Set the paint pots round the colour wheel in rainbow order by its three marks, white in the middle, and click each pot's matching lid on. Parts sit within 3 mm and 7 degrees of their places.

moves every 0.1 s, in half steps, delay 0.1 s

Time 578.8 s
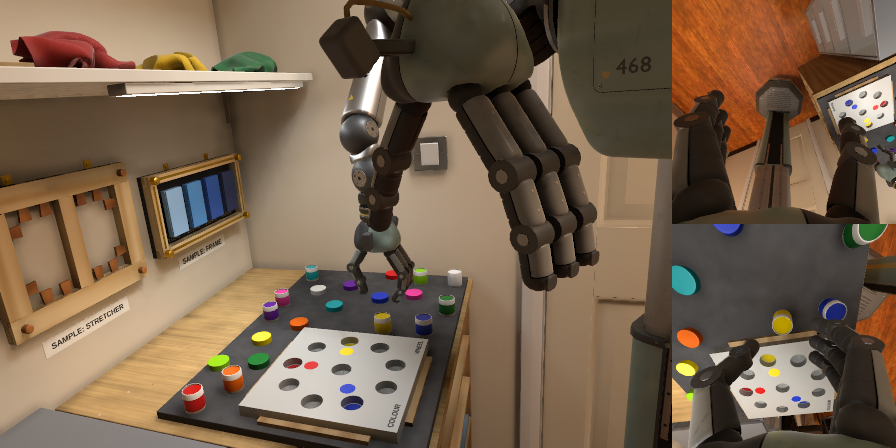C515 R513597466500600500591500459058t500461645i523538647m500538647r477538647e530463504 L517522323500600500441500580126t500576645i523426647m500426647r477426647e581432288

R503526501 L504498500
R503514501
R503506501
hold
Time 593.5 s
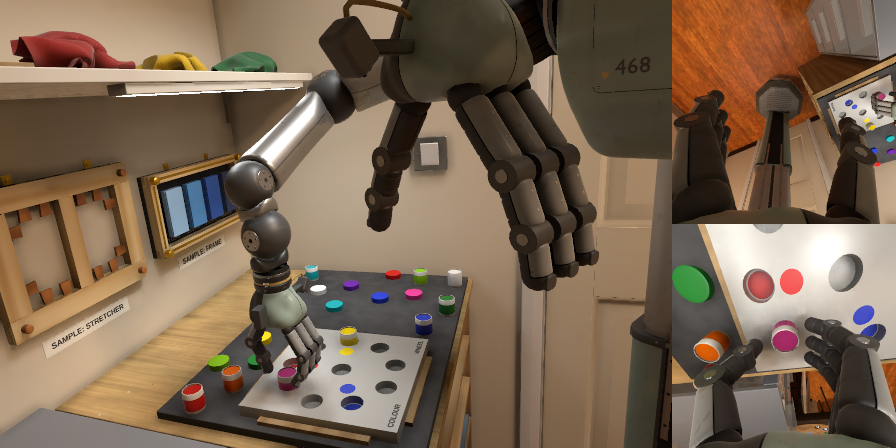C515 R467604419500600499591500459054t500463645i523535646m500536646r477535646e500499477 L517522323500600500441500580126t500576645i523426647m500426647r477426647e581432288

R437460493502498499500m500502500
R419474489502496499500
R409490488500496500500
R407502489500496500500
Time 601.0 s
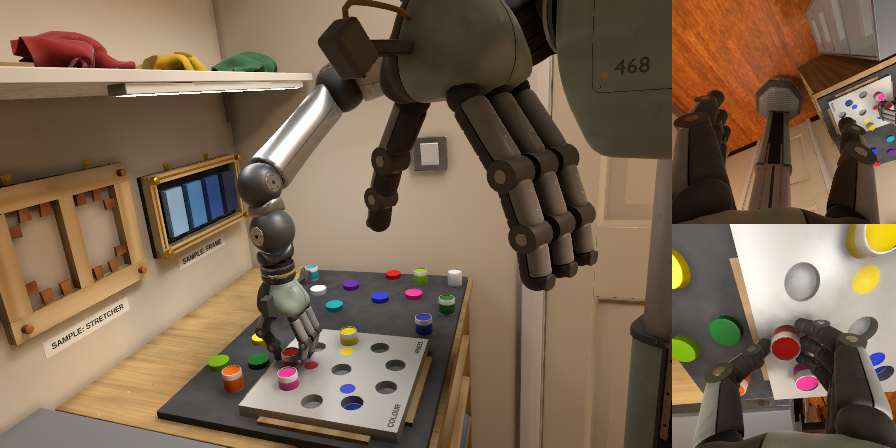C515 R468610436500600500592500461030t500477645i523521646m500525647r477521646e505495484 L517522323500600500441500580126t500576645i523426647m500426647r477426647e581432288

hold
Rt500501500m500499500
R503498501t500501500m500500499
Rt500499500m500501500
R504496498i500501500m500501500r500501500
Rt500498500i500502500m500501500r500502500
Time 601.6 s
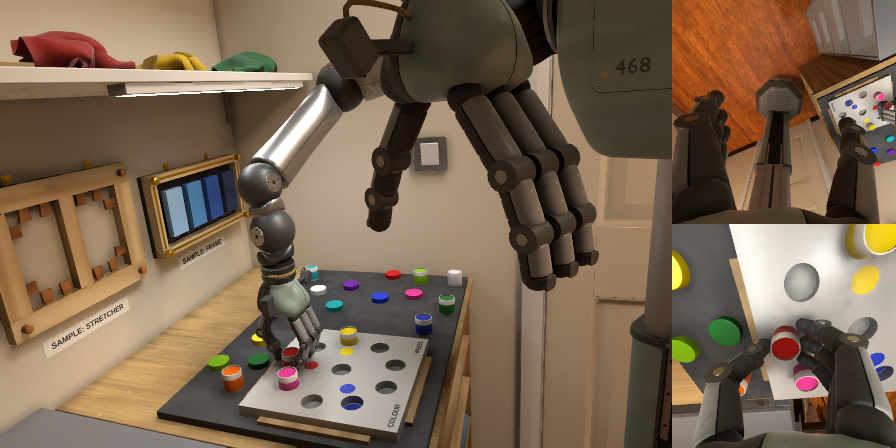C515 R468610436500600500592500461032t500476645i523522646m500526647r477522646e505495484 L517522323500600500441500580126t500576645i523426647m500426647r477426647e581432288

Ri500502500m500502500r500502500
R503494501t500495500i500505500m500505500r500505500
R503490501t500491500i500508500m500508500r500508500
R499480498t500489500i500511500m500510500r500511500
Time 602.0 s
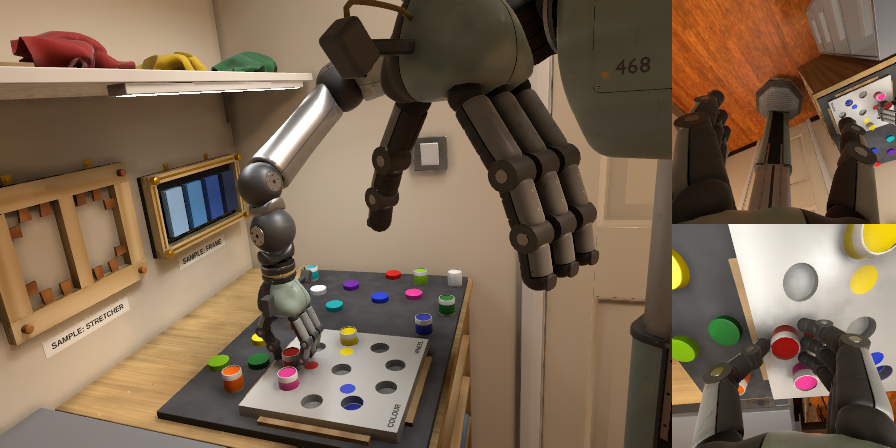C515 R468609436500600500592500461038t500473645i523526646m500529647r477526646e505494485 L517522323500600500441500580126t500576645i523426647m500426647r477426647e581432288

R494468497t500489499i500510500m500509499r500510500
R477460492500504500500i500507500m500505500r500507500
R452460483500510500500m500501500
R431466474500516500500t500498500
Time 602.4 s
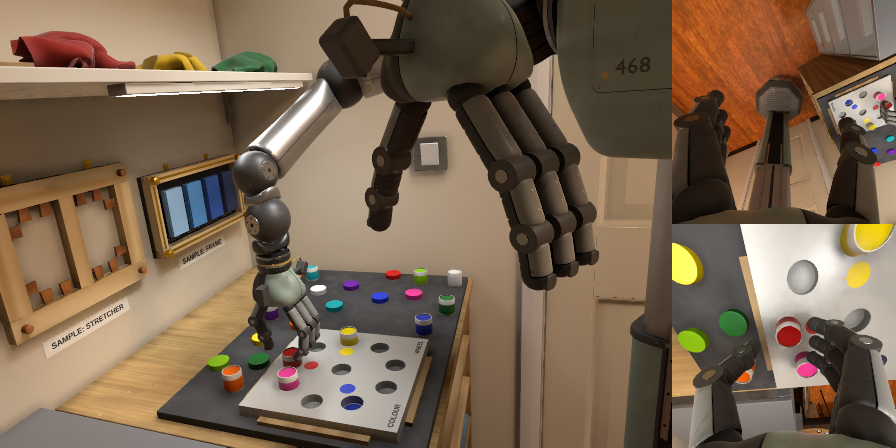C515 R464602434500600500591500459058t500462645i523536647m500538647r477536647e504493483 L517522323500600500441500580126t500576645i523426647m500426647r477426647e581432288

R419480469500522500500
R424496473500522500500
R437508477501518502500
R456514483501512502500
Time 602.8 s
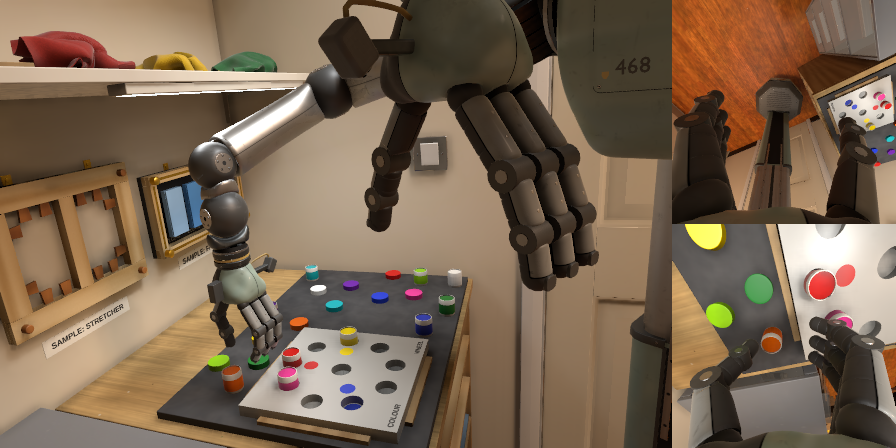C515 R447600429500600499584499446059t500461645i523537646m500537647r477537646e497499472 L516522323500600500441500580126t500576645i523426647m500426647r477426647e581432288

R480516493501506502500
R496514497
R503506501
hold
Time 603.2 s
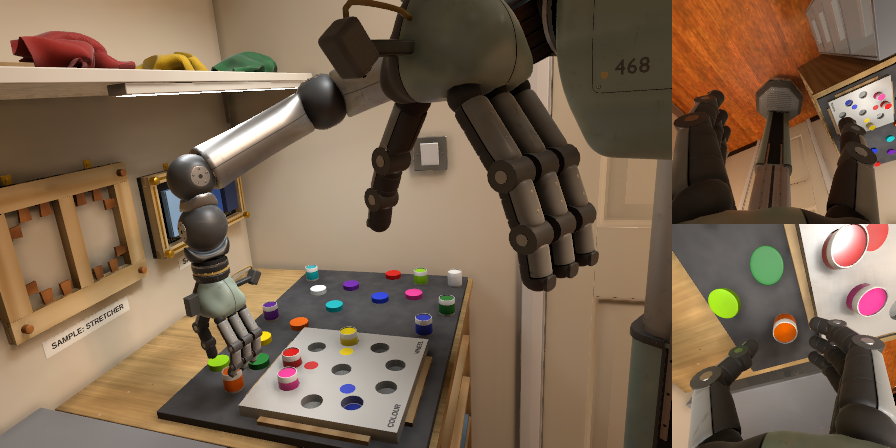C515 R442603427500600500581500442059t500461645i523537646m500537647r477537646e495501469 L517522323500600500441500580126t500576645i523426647m500426647r477426647e581432288

hold
hold
R504510500t500504500i500497500m500496500r500497500
R507522501t500507500i500493500m500493500r500493500
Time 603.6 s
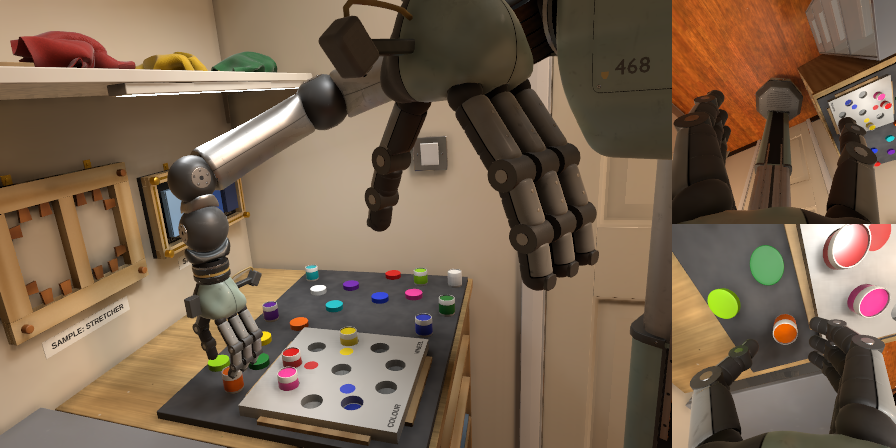C515 R442604427500600500582500442057t500461645i523537647m500537647r477537647e495502468 L517522323500600500441500580126t500576645i523426647m500426647r477426647e581432288

R507528501t500510500i500490500m500490500r500490500
R505524502t500511500i500488500m500489500r500488500
R503516501500500500500t500502500i500499500m500499500r500499500
R502510499t500505499i500498499m500497499r500498499
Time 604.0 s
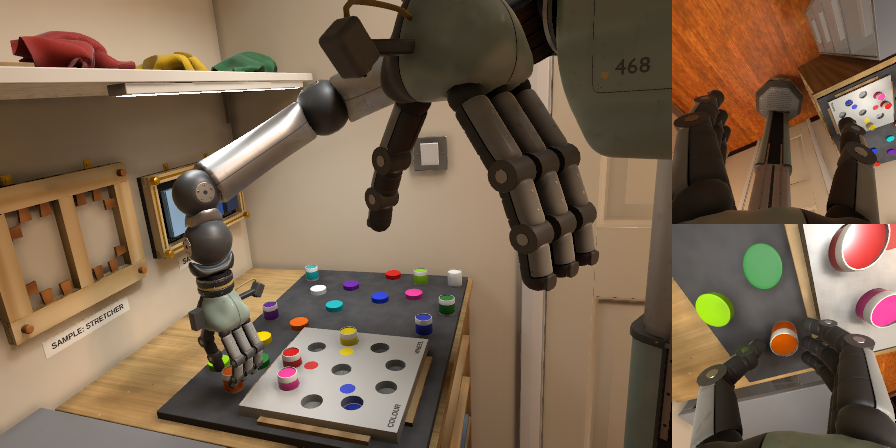C515 R443610427500600500582500442038t500471645i523526647m500527647r477526647e495504467 L517522323500600500441500580126t500576645i523426647m500426647r477426647e581432288

R504504500t500502500i500499500m500498500r500499500
R504500500t500505500i500495500m500495500r500495500
Rt500504500m500495500
Rt500502500i500499500m500499500r500499500
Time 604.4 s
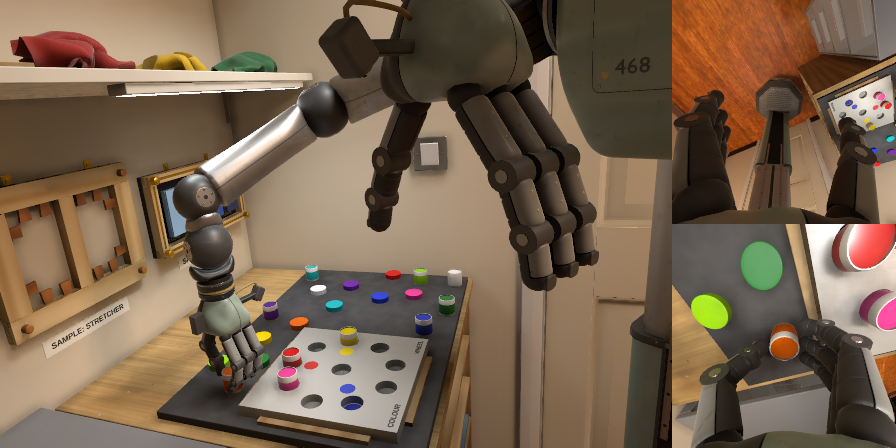C515 R443611427500600500582500442032t500474645i523524646m500524647r477524646e495504467 L517522323500600500441500580126t500576645i523426647m500426647r477426647e581432288

R504498498t500507498i500498499m500497499r500498499
Rt500511497i500495499m500494499r500495499
R503492501t500512496m500493498
R503486501i500495499m500491498r500495499
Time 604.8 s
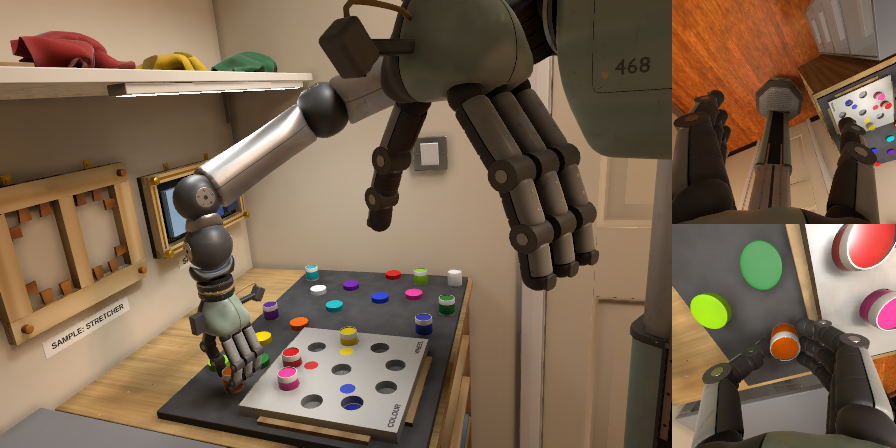C515 R443611427500600500582500442029t500478644i523520646m500525647r477520646e495504467 L517522323500600500441500580126t500576645i523426647m500426647r477426647e581432288

R507474501t500508498m500489497
R515462506t500505499i500499500m500491498r500499500
R530454518500506500500t500503499m500492498
R548452526500514500500t500502500i500502501r500502501
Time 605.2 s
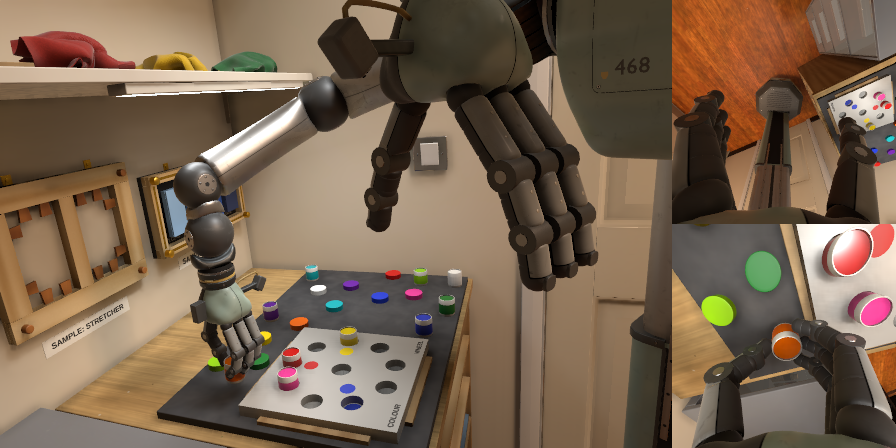C515 R446604429500600500581500441029t500478644i523518645m500525647r477518645e497500472 L516522323500600500441500580126t500576645i523426647m500426647r477426647e581432288

R564458534500522500500t500501500m500493499
R572466540500528500500
R576474543499530498500t500501500i500502500m500494499r500502500
R578482542499528498500t500501500m500495499
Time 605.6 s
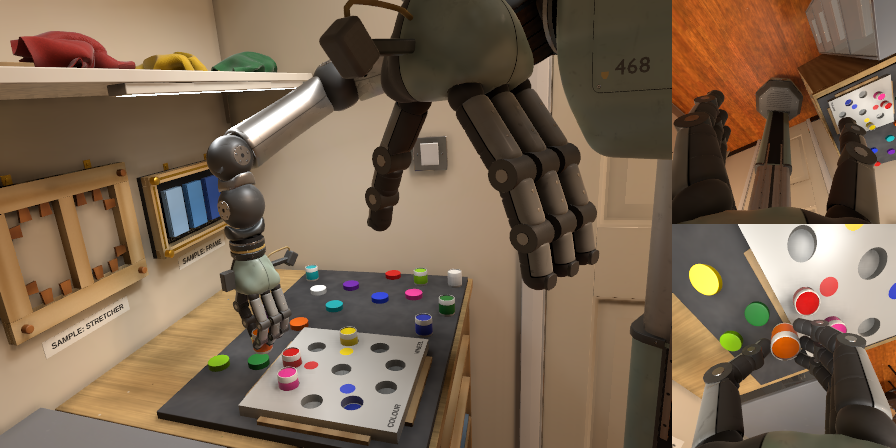C515 R461596437500600500567500426030t500477645i523519646m500524647r477519646e505491486 L517522323500600500441500580126t500576645i523426647m500426647r477426647e581432288

R580488543500530500500t500501500
R578496542500530500500
R562508535499524498500m500495498
R546520525499516498500
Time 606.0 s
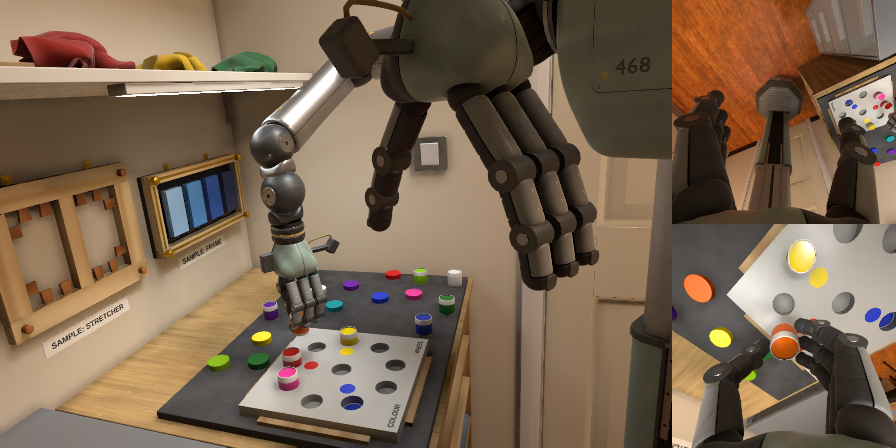C515 R476596446500600500550500414030t500476645i523521646m500524647r477521646e514482495 L517522323500600500441500580126t500576645i523426647m500426647r477426647e581432288

R525522512
R511518503500502500500t500503499
R504510500t500504499m500495499
hold
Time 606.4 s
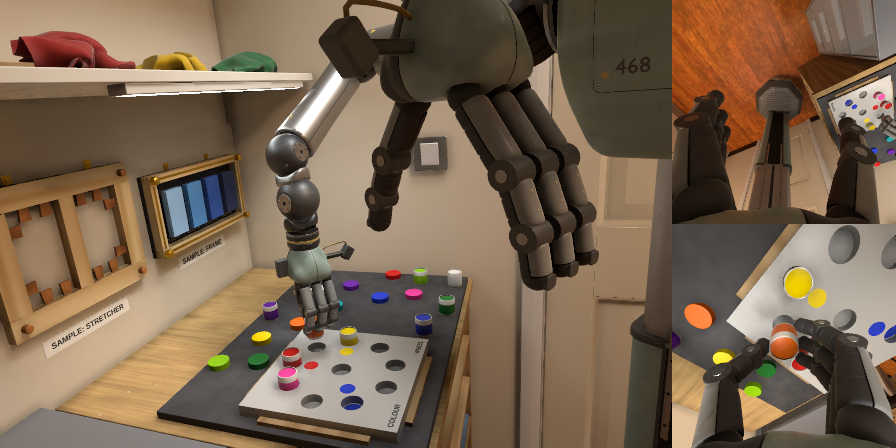C515 R479600448500600500547500412030t500476645i523521646m500523647r477521646e514482495 L516522323500600500441500580126t500576645i523426647m500426647r477426647e581432288

hold
hold
hold
R503500501506500503500
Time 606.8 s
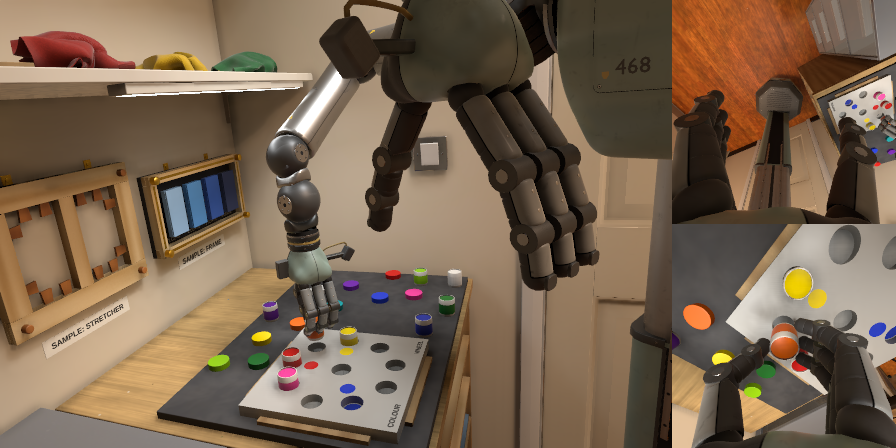C515 R479600448500600500547500412030t500476645i523521646m500524647r477521646e514482495 L517522323500600500441500580126t500576645i523426647m500426647r477426647e581432288

R502504499514500508500
R503512496517500511500
R504520498516500509500
R505522497514500508500
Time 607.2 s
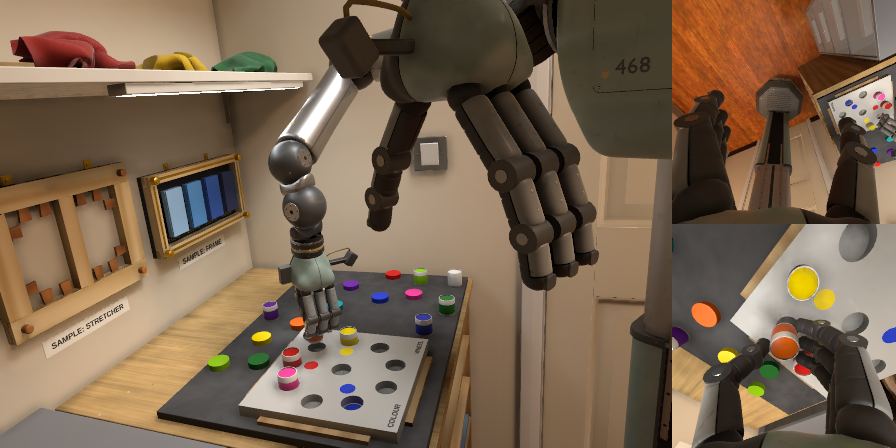C515 R479603448494599511547513413030t500476645i523521646m500524647r477521646e511487492 L517522323500600500441500580126t500576645i523426647m500426647r477426647e581432288

R507516496512500509500
R508508493
R508504493496500497500
R503506501488500491500
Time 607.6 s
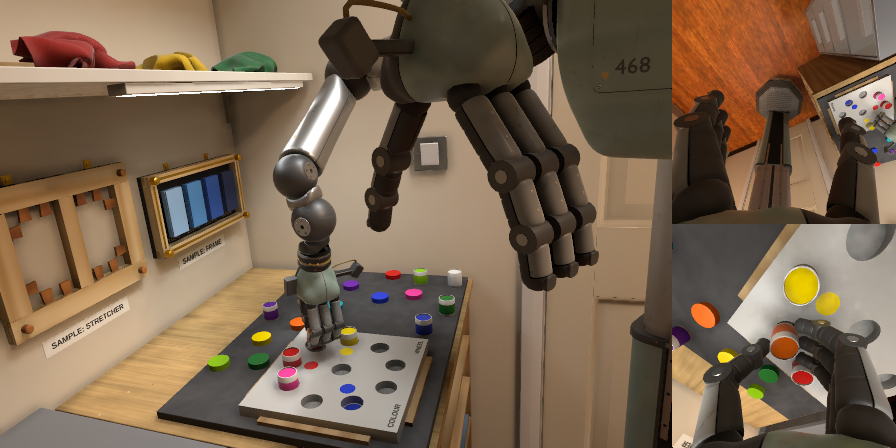C515 R480606447491598515546517413030t500476645i523521646m500524647r477521646e510490491 L517522323500600500441500580126t500576645i523426647m500426647r477426647e581432288

R499508507483500489500
R498512508481500490500
R498512505483500489500
R499506503490500494500
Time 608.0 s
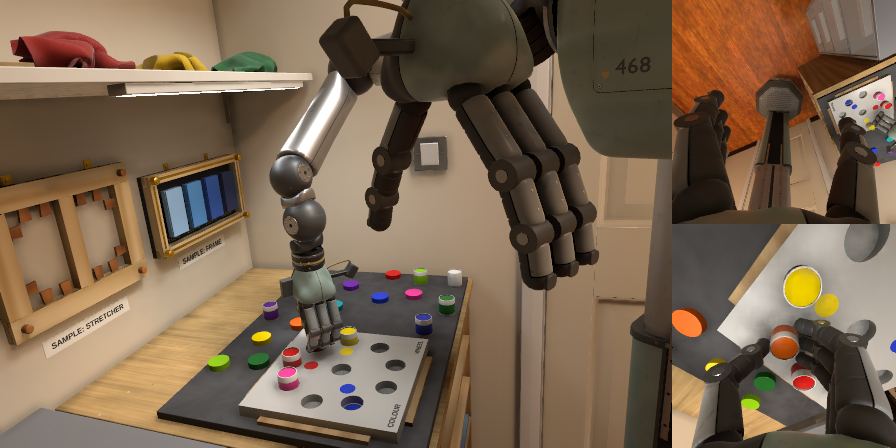C515 R479609448499600502547502412030t500476645i523521646m500524647r477521646e511487493 L517522323500600500441500580126t500576645i523426647m500426647r477426647e581432288

hold
hold
R504498500500500500500t500502499m500496499
Rt500501500m500499500
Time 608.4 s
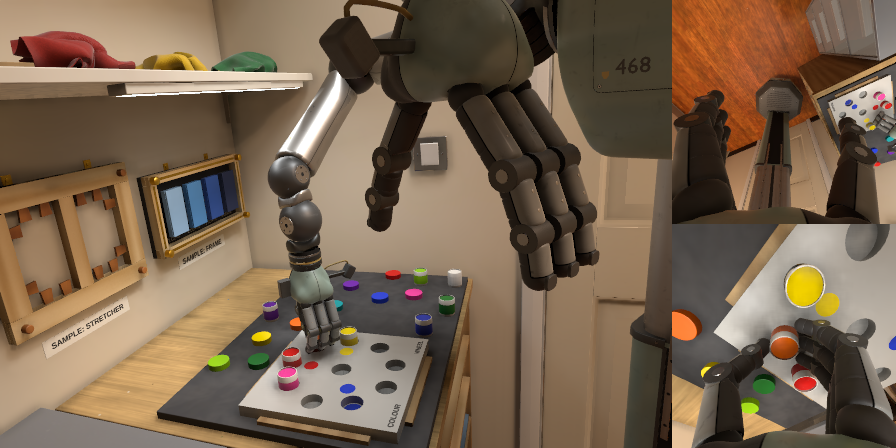C515 R479609448500600500547500412030t500476645i523521646m500524647r477521646e512487493 L517522323500600500440500580126t500576645i523426647m500426647r477426647e581432288

R503498501t500499500m500501500
Ri500501500r500501500
Rt500499500i500502500m500501500r500502500
R502496499t500498500m500501500
R502492499t500497500i500504500m500503500r500504500
R503486501t500493500i500507500m500506500r500507500
R502476504t500491500i500510501m500509500r500510501
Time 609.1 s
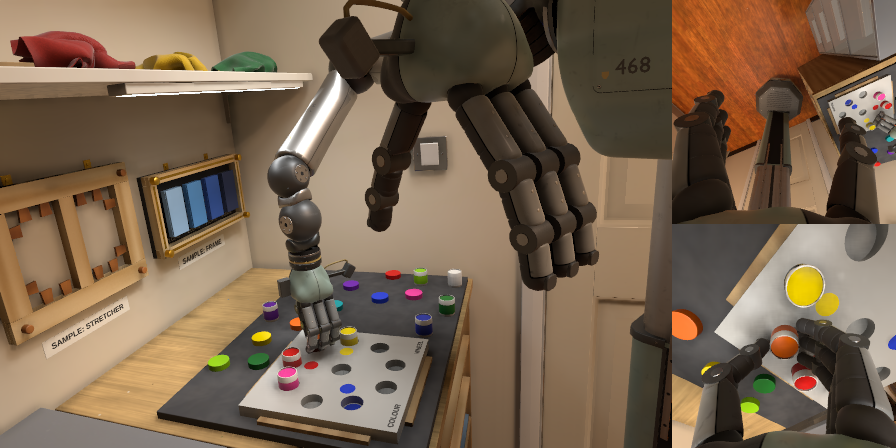C515 R479609448500600500547500412036t500473645i523524646m500527647r477524646e512486493 L517522323500600500441500580126t500576645i523426647m500426647r477426647e581432288

R498466508t500489500i500512501m500510500r500512501
R486458524500508500500
R476458543500516500500i500506500r500506500
R464468560500526500500
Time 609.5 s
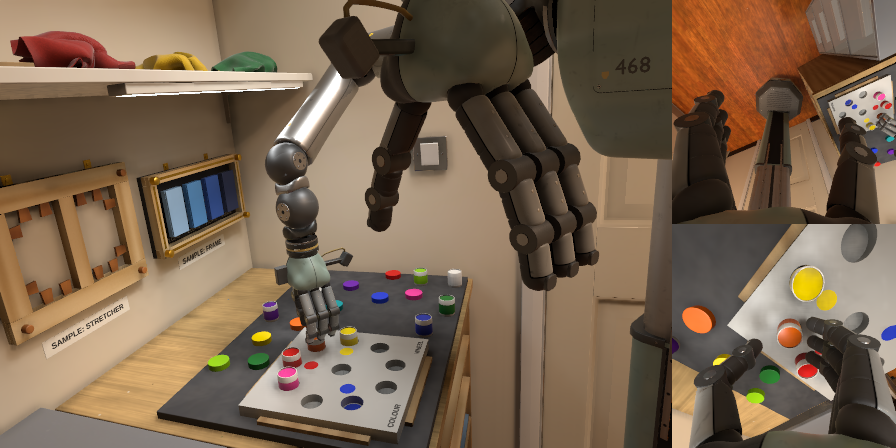C515 R477601452500600500544500410055t500463645i523536647m500537647r477536647e515480496 L517522323500600500441500580126t500576645i523426647m500426647r477426647e581432288

R459484568500532500500
R457494571500534500500
R456500574500534500500
R457504571500534500500
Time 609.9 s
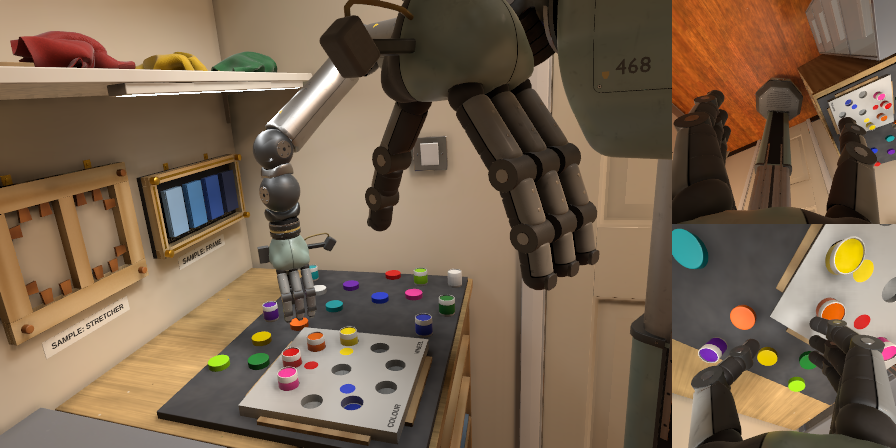C515 R467598468500600500521500402058t500462645i523537647m500537647r477537647e516478497 L517522323500600500441500580126t500576645i523426647m500426647r477426647e581432288

R457504571501534502500
R457504571501534502500
R459506568500534500500
R467508557500528500500
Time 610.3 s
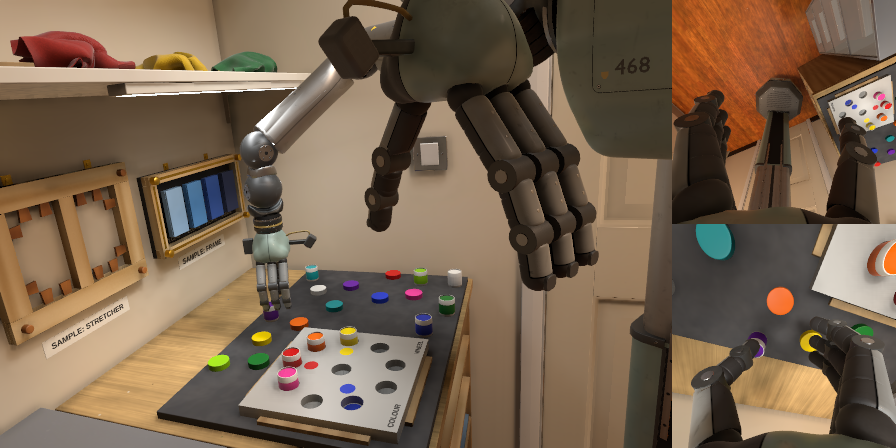C515 R457600483500600500495500400058t500462645i523538647m500538647r477538647e514481495 L517522323500600500441500580126t500576645i523426647m500426647r477426647e581432288

R475510546501520502500
R484510529501510502500
R492508515
hold
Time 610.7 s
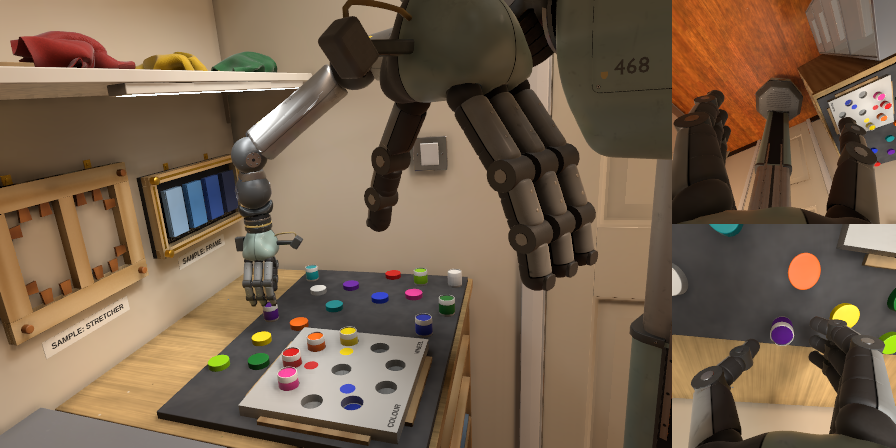C515 R451603492500600500482500402058t500462645i523538647m500538647r477538647e512485493 L517522323500600500441500580126t500576645i523426647m500426647r477426647e581432288

R503498501
hold
hold
hold
R504510498t500504500i500496500m500496500r500496500
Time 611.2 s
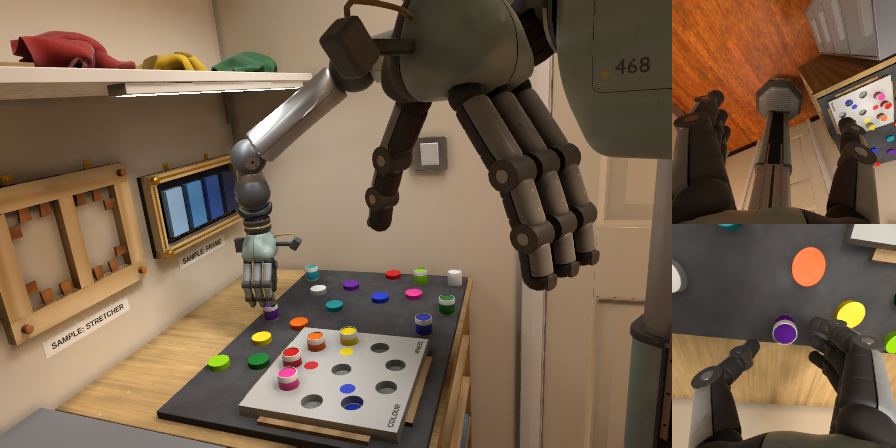C515 R451603493500600500482500402058t500462645i523538647m500538647r477538647e512486493 L517522323500600500441500580126t500576645i523426647m500426647r477426647e581432288

R505524497t500507500i500493500m500493500r500493500
R505528497t500510500i500490500m500490500r500490500
R505524497t500512500i500489500m500489500r500489500
R504514500t500502500i500499500m500498500r500499500
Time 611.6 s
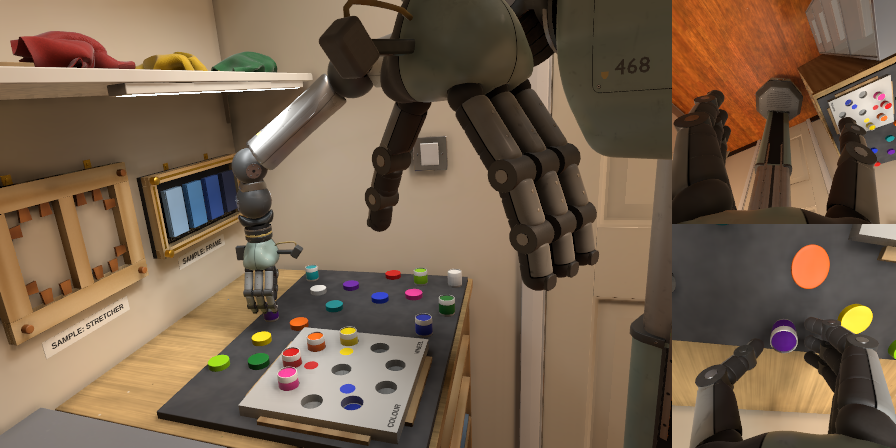C515 R451609492500600500482500402040t500470645i523528647m500528647r477528647e511489492 L517522323500600500441500580126t500576645i523426647m500426647r477426647e581432288

R504508500t500506498i500497499m500496499r500497499
R504504500t500503500i500497500m500497500r500497500
R504502498t500505500i500495500m500495500r500495500
Ri500496500m500496500r500496500
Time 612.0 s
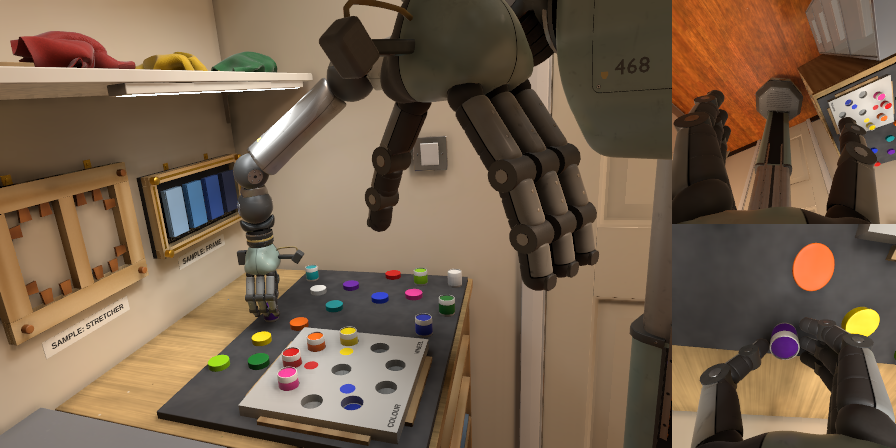C515 R452611492500600500483500402032t500474645i523525647m500524647r477525647e510490491 L517522323500600500441500580126t500576645i523426647m500426647r477426647e581432288

Rt500504499m500497499
R503498501t500508497i500497499m500495498r500497499
R503496501t500510496i500496498m500494498r500496498
R504492500t500508497i500497499r500497499
R504484498i500498500m500492499r500498500
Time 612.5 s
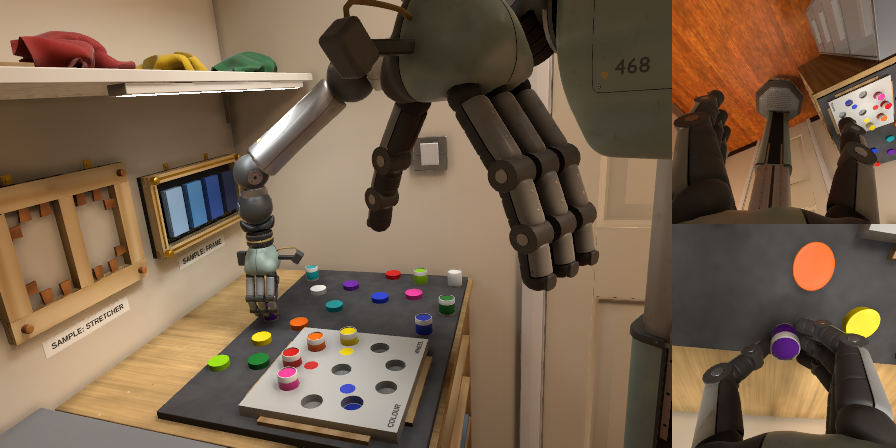C515 R452611492500600500483500402029t500478644i523520645m500525647r477520645e511490491 L517522323500600500441500580126t500576645i523426647m500426647r477426647e581432288

R505470493t500506499m500491498
R508458482i500499500m500490498r500499500
R517454456500502500500
R527456428500504500500t500505499m500492498
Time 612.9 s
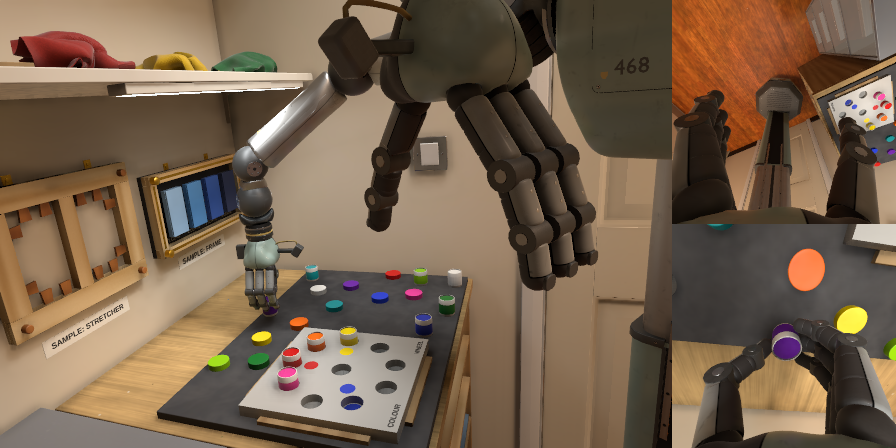C515 R452604490500600500482500402029t500479644i523519645m500525647r477519645e513484494 L517522323500600500441500580126t500576645i523426647m500426647r477426647e581432288

R532468412502506499500t500503499m500493498
R534480404500506500500t500502500i500501501r500501501
R533490402500506500500m500494499
R533494402499508498500t500502500i500502501r500502501
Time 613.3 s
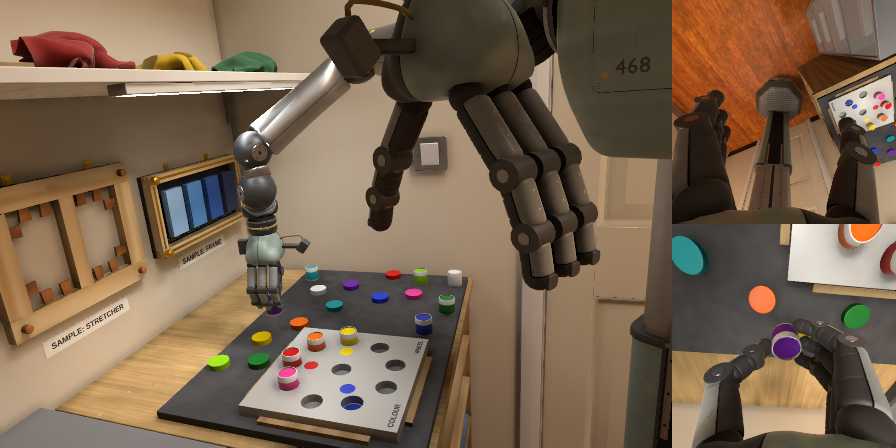C515 R459598470500600500478500402029t500478644i523520646m500525647r477520646e513482495 L517522323500600500440500580126t500576645i523426647m500426647r477426647e581432288

R535494401499508498500t500502500
R533494405500508500500t500501500m500495499
R533494402500508500500i500501500m500496499r500501500
R535494401500508500500t500501500
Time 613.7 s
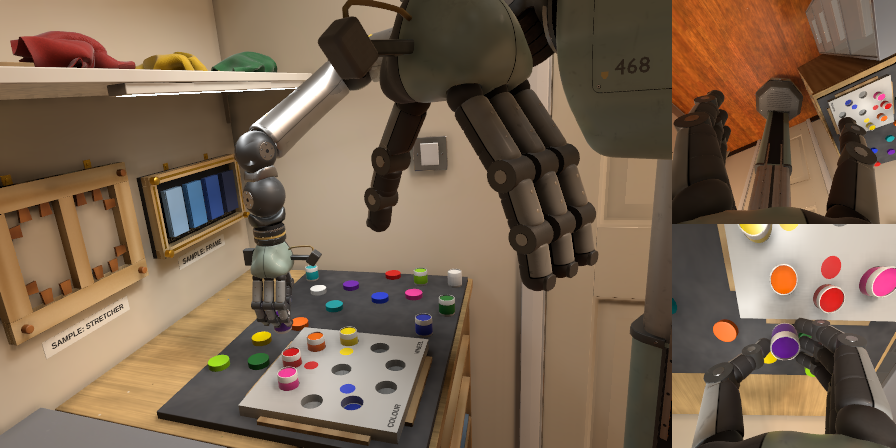C515 R465598448500600500472500404030t500476645i523521646m500524647r477521646e510487491 L517522323500600500441500580126t500576645i523426647m500426647r477426647e581432288

R535494401500506500500i500501500r500501500
R533494402500506500500i500501500r500501500
R533496402500508500500m500497499e467542452
R534498404500508500500t500501499
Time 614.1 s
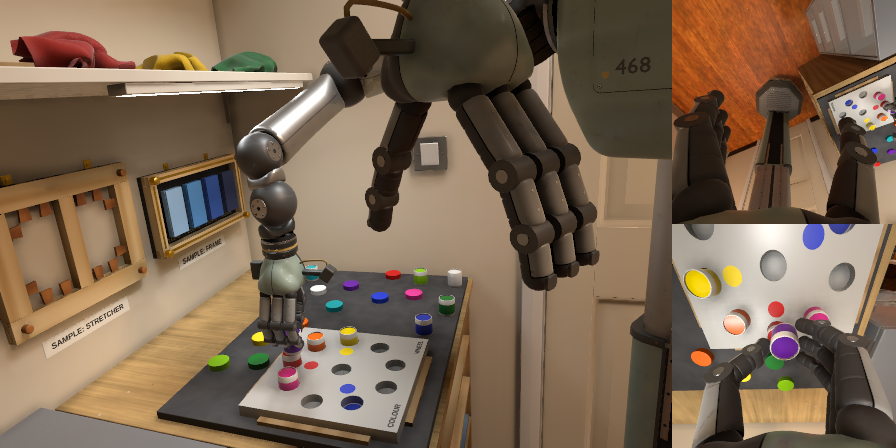C515 R472597426500600500467500406030t500476645i523522646m500524647r477522646e504496483 L517522323500600500441500580126t500576645i523426647m500426647r477426647e581432288

R530500413500506500500
R525508429
R518514454500502500500t500503499m500496499
R511514478t500505499i500499500m500495499r500499500
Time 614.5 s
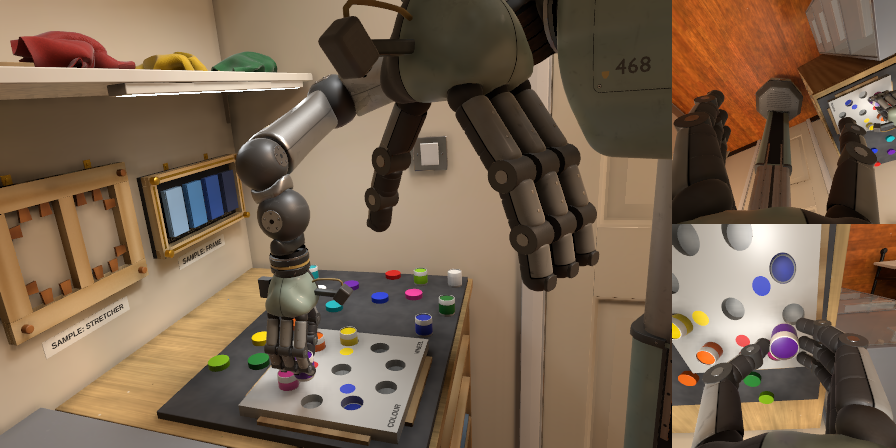C515 R478598408500600500463500407030t500475645i523522647m500524647r477522647e499504473 L517522323500600500440500580126t500576645i523426647m500426647r477426647e581432288

R505508493t500506499i500498500r500498500
hold
hold
R504498500t500503499
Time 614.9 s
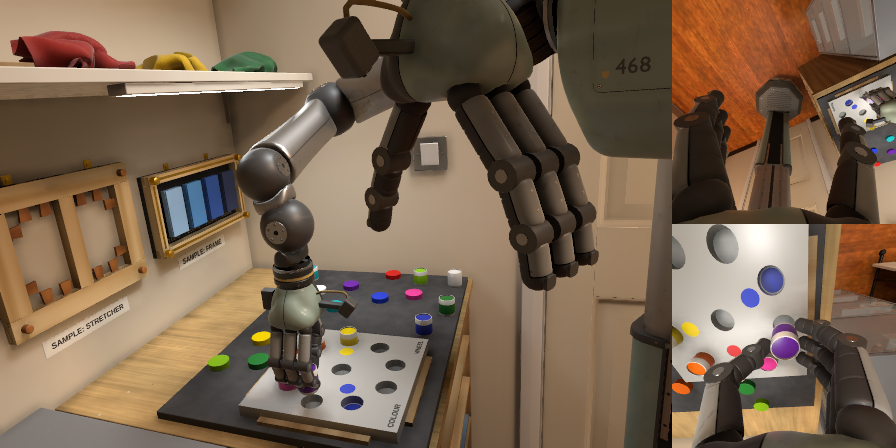C515 R478600407500600500463500407029t500477645i523521646m500524647r477521646e499505472 L517522323500600500441500580126t500576645i523426647m500426647r477426647e581432288

Rt500502500i500501500m500495499r500501500
Rt500501500m500496499
R503498501498500501500
R504500503490500503500i500501500r500501500
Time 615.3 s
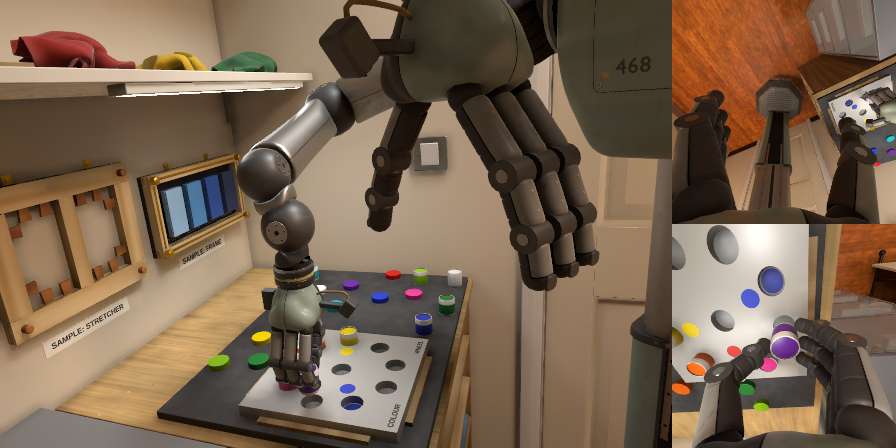C515 R479600407500600500463500407030t500476645i523521647m500524647r477521647e499505473 L517522323500600500441500580126t500576645i523426647m500426647r477426647e581432288

R505504502485500506500t500501499
R507512501481500508500
R507520501479500507500
R506520503481500506500
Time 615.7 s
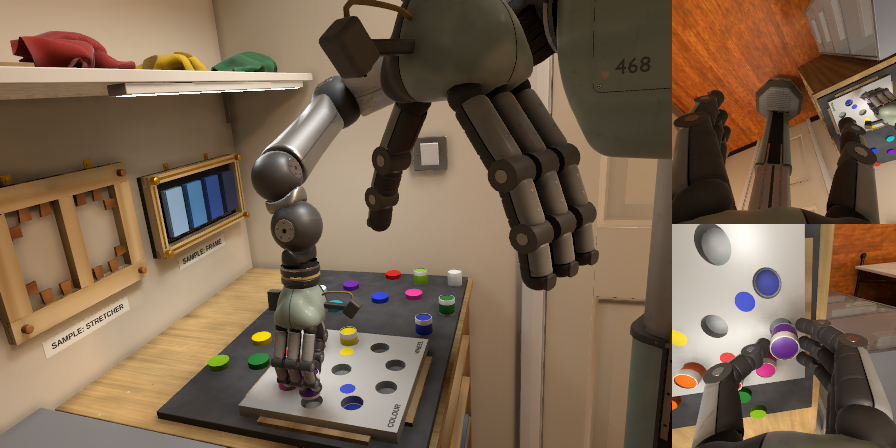C515 R479604407495599487463486408030t500476645i523522647m500524647r477522647e503501481 L517522323500600500441500580126t500576645i523426647m500426647r477426647e581432288

R506514506485500506500t500504499i500499500m500495499r500499500
R504508507t500505499
R506504506504500498500
R504506498515500494500
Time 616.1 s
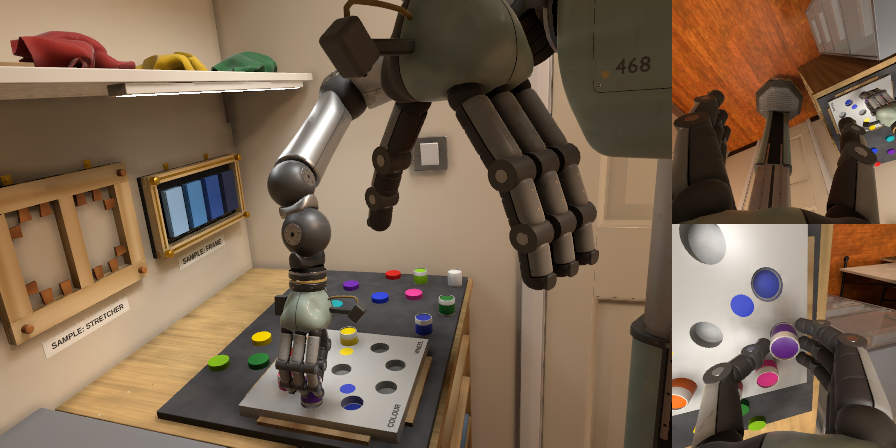C515 R480606408494598482463481409029t500476645i523521647m500524647r477521647e505500484 L517522323500600500441500580126t500576645i523426647m500426647r477426647e581432288

R500508491523500492500t500503500
R499512489525500491500t500502500m500496499
R498512492521500493500i500501500r500501500
R500508496512500498500t500502499
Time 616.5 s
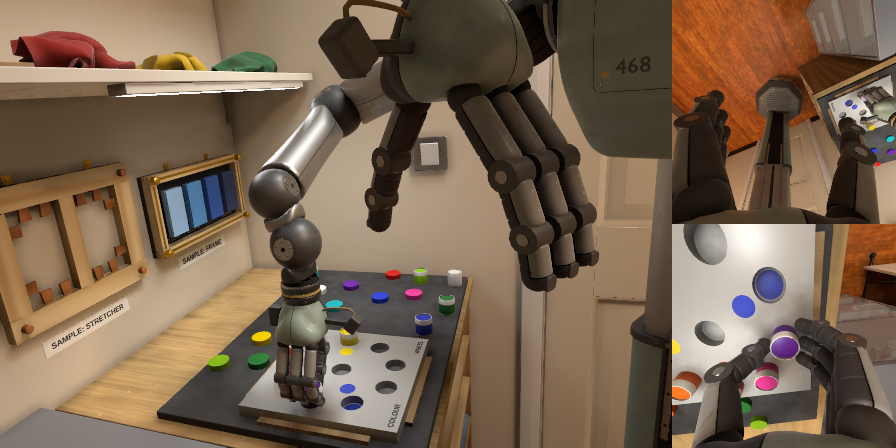C515 R479609407500600498463498407030t500476645i523521647m500524647r477521647e500508473 L516522323500600500440500580126t500576645i523426647m500426647r477426647e581432288

R504500500504500500500t500501499
R505500502m500497499
hold
hold
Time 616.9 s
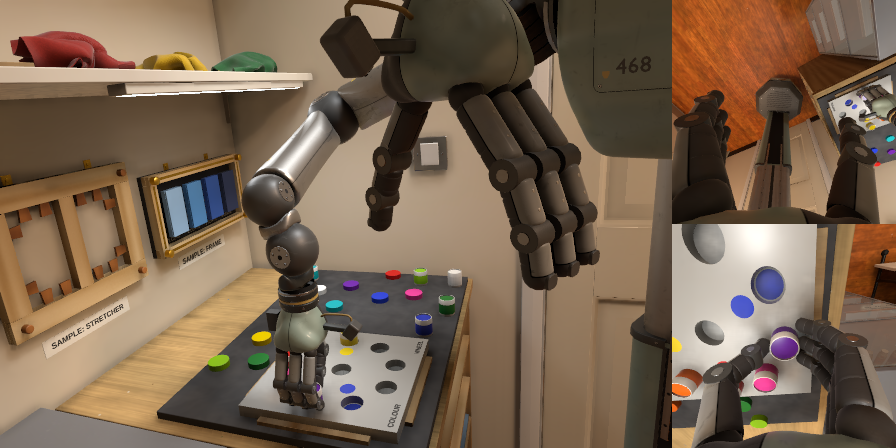C515 R479609407500600500463500407030t500476645i523522647m500524647r477522647e500509471 L517522323500600500441500580126t500576645i523426647m500426647r477426647e581432288

R502498499t500501500m500499500
R503496501t500499500m500500501
Ri500501500m500501500r500501500
Rt500499500i500502500m500501500r500502500
